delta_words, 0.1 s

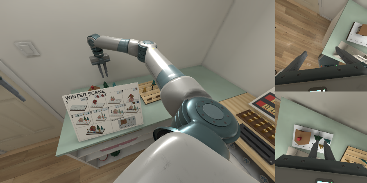R -267 439 638, 0 100 0, 84 0 54, 22. L -568 320 227, 0 100 -1, 61 0 79, 128. Base. Head -47 44. Camera 628, 0 70 72, 100 0 0

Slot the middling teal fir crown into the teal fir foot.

R right 56 up 12 away 10 ccw 11 L right 1 away 1 tipaway 0 B500500500 E501500
